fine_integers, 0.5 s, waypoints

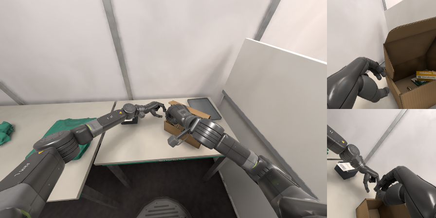R 428 -63 257, 47 20 -86, 80 33 51, 0, tips 16 44 122, 25 52 125, 6 52 125, -10 42 60, -22 40 55. L 589 -38 134, 3 -64 -77, -67 56 -49, 26, tips 15 -27 125, 24 -67 125, 6 -68 125, -10 -40 66, -22 -39 60. Base. Camera 82 -5 644, 73 -6 -68, -8 -100 0
42837,-6324,25725,15423,23140,6331,0,1566,4449,12247,2452,5236,12528,612,5151,12526,-997,4178,6023,-2163,4012,5487,58938,-3822,13388,10020,-25791,9480,2575,1475,-2664,12469,2415,-6728,12500,644,-6752,12523,-1003,-3993,6567,-2170,-3899,5998,0,0,0

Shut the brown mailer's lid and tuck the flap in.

42831,-6427,25735,15451,23162,6292,0,1611,4541,12235,2335,5143,12540,522,5130,12528,-1009,4199,5949,-2128,4014,5502,56264,-3916,13401,14015,-19372,12475,2620,1488,-2641,12473,2420,-6733,12498,641,-6690,12503,-1007,-3995,6580,-2150,-3900,6001,-56,18,2
